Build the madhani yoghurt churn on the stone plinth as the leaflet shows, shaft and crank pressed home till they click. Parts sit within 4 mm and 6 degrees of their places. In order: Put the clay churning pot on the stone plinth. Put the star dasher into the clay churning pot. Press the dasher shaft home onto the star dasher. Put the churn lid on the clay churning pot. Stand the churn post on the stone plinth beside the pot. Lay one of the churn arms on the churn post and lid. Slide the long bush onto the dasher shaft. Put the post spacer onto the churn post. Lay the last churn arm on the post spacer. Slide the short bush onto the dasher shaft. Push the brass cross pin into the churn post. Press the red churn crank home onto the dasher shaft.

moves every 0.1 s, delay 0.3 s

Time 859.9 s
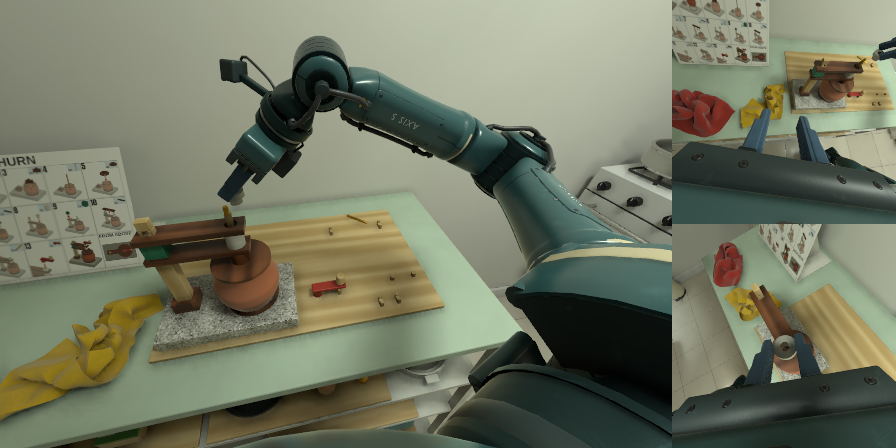C538 R457552339435575509514500599028e560542340 L392533271503571571600500496036e378542177 E468539

R500507500
R500506500
R499507500
R499507500
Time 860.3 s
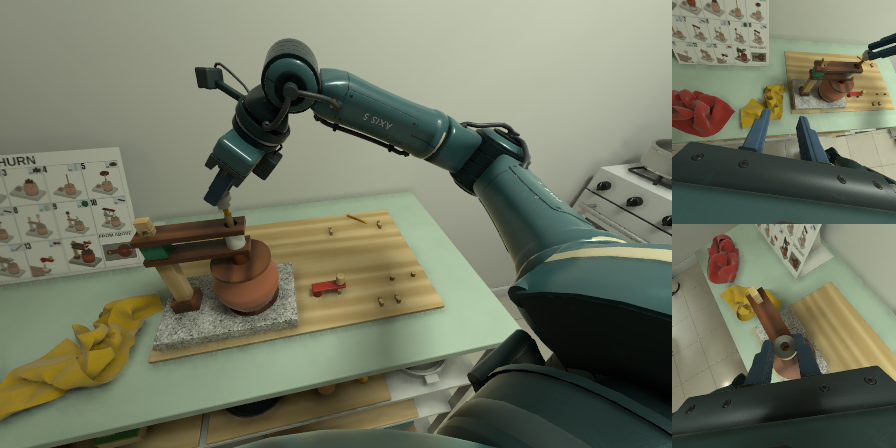C538 R454555339436577509514500599028e558543341 L392532271503571571600500496036e378543177 E468539

R499507500
R500507500500500502500
R501506500500500504500
R502505500501500507500
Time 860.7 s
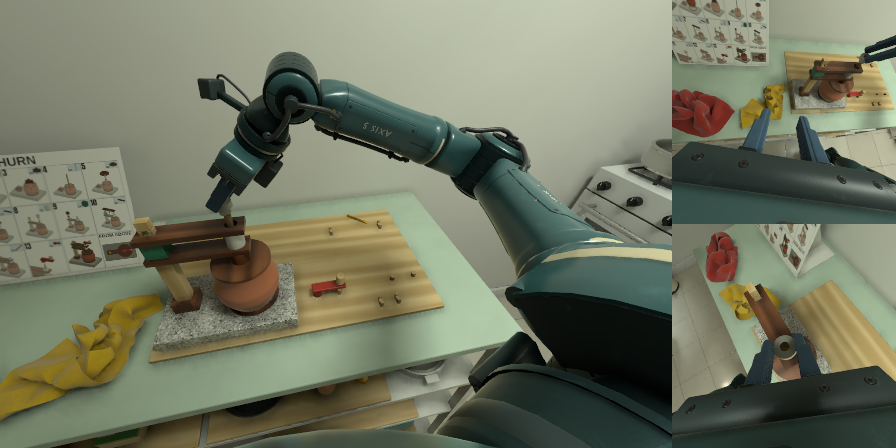C538 R454558339436577509514500599028e558544341 L392533271503571571600500496036e378543177 E468539

R503504500501500509500
R503504500501500509500e518507495
Re510503497
hold
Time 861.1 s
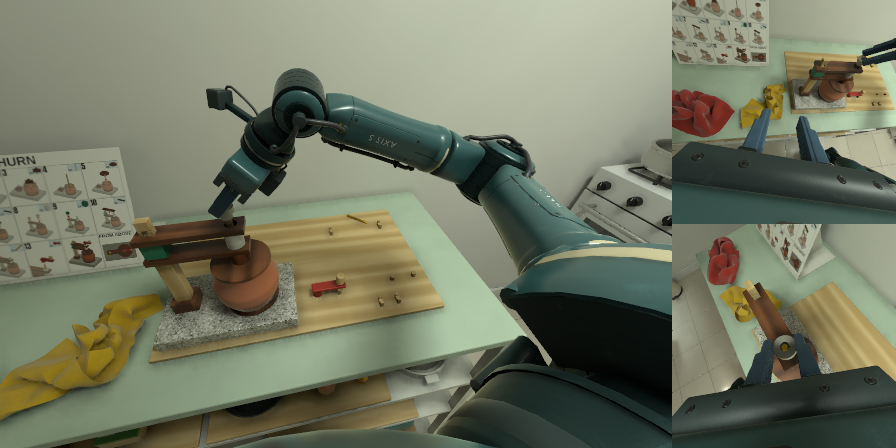C538 R454561339431572510514500599028e564548339 L392533271503571571600500496036e378543177 E468539

R500500499500500500500
hold
hold
R500502500501500500500
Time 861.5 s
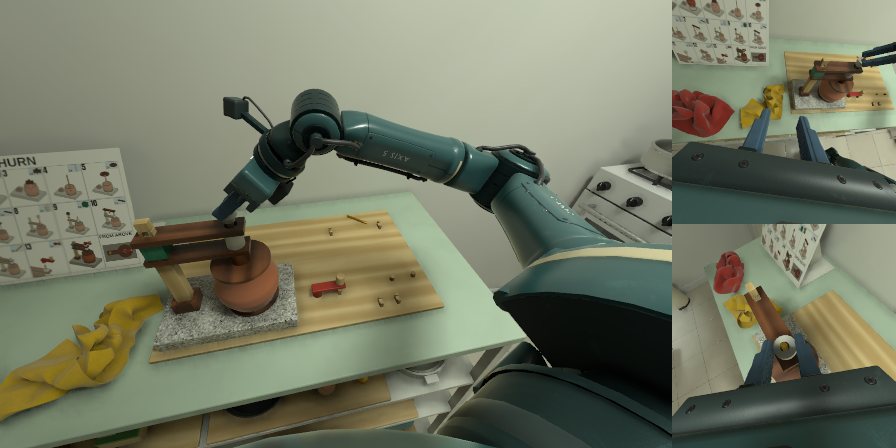C538 R455562339427567510514500599028e566549339 L392533271503571571600500496036e378542176 E468539

R500505500
R500506500
R501505500
R500505500
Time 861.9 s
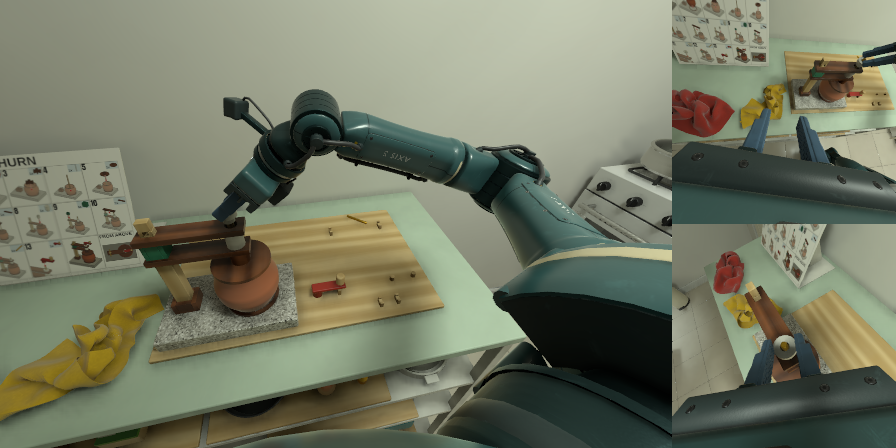C538 R455562339427567511514499599028e566550339 L392533271503571571600500496036e378542176 E468539

R500505500
R500505500
hold
hold
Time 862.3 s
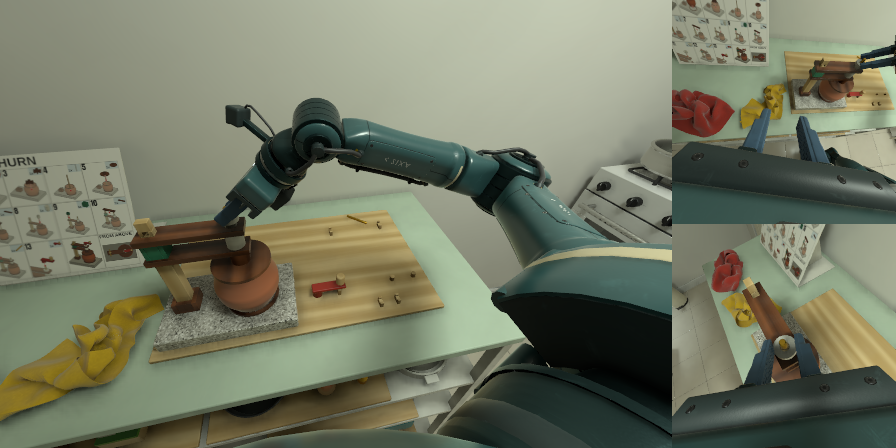C538 R455564339426567511514499599028e567551338 L392533271503571571600500496036e378542176 E468539

R500502500
R500499500
R499498501
hold
R500499500
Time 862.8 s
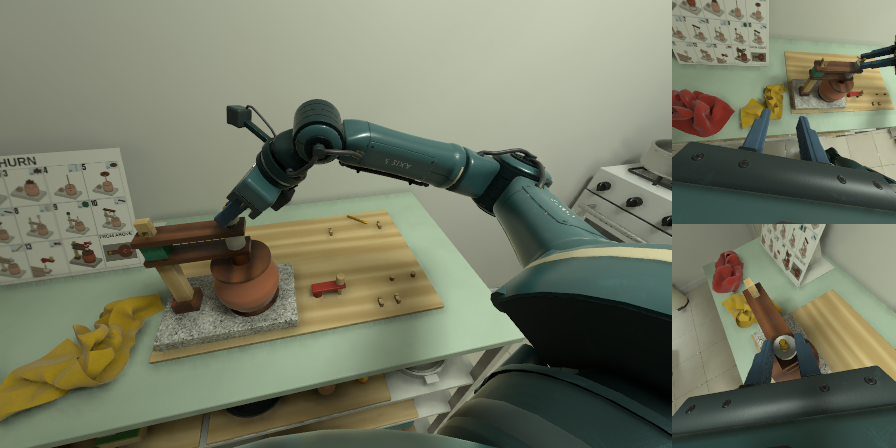C538 R455564339426567511514499599028e567550338 L392533271503571571600500496036e378542176 E468539

hold
hold
hold
hold
R500501500
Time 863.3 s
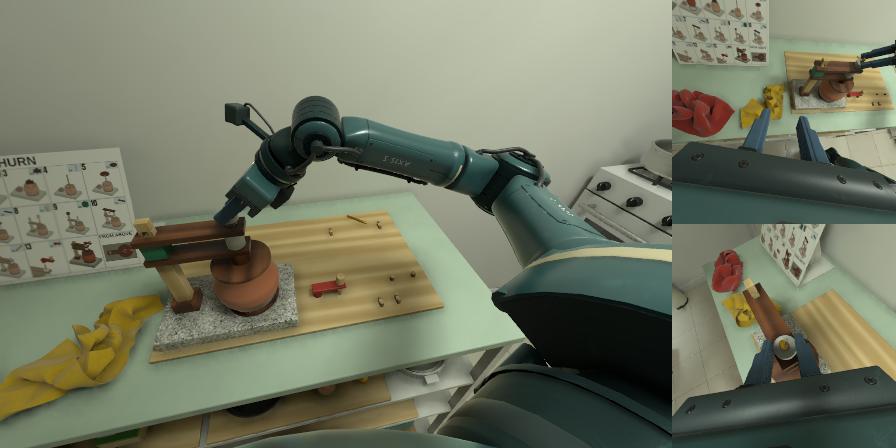C538 R455564339427567511514499599028e567550338 L392533271503571571600500496036e378542176 E468539

R500502500
R500504500
R500505500
hold
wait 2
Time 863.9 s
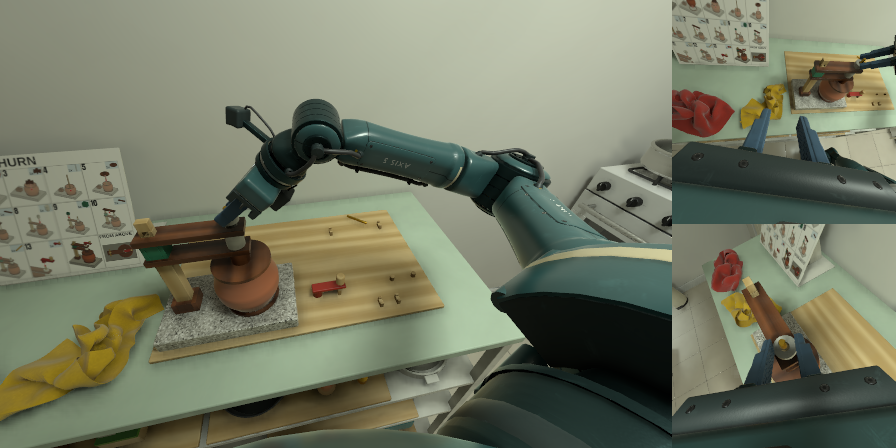C538 R455565339427567511514499599028e567551338 L392533271503571571600500496036e378542176 E468539

R500504500
R500507500500500500517
hold
hold
hold
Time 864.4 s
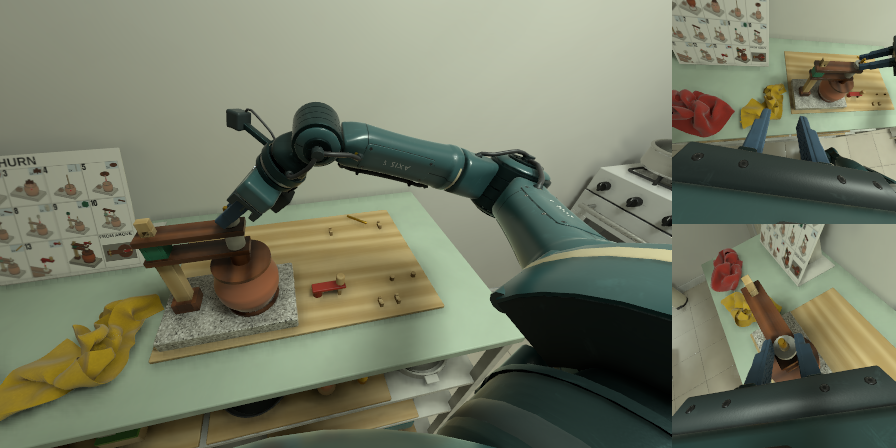C538 R455566339427567511514499599028e567552338 L392533271503571571600500496036e378542176 E468539

hold
hold
R510492498
R520484499500500499476
R531482506499501498500
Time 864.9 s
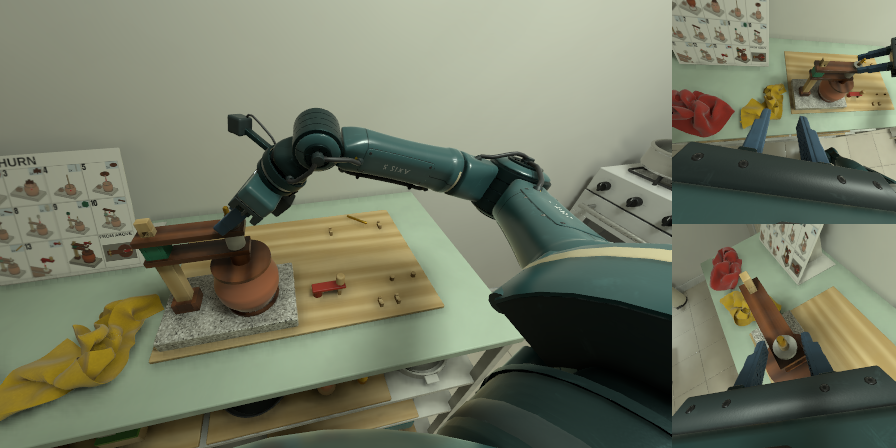C538 R455567339427567511514499599045e567552338 L392533271503571571600500496036e378542176 E468539

R537489515498503496500
R538503526497505493500
R536516535497506491500
R535523539496506490500
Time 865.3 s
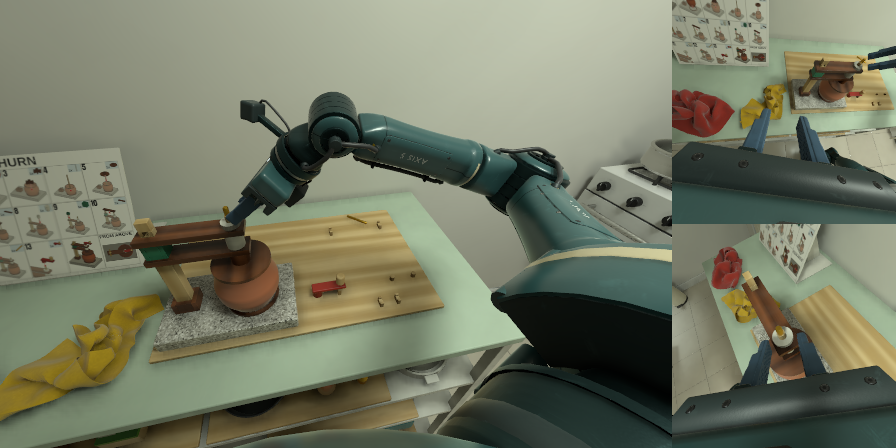C538 R465561341428568511515500599027e577548335 L392533271503571571600500496036e378542176 E468539

R535525540496506490500
R534526539497506491500e511498494
R533527538497507491500
R533528538497507491500
